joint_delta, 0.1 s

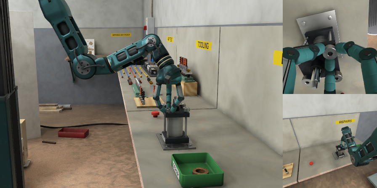R joints 15 18 97 -20 -81 -151, 506 -154 144, 0 0 -100, -68 73 0, 21, tips 0 -18 152, 17 10 153, -16 9 152. Torso joints 821. Base. Camera 192 -1298 433, 18 96 -20, 98 -18 -1

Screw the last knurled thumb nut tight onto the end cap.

R500500501500498500504t500497500i502501500m498501500 B500500500
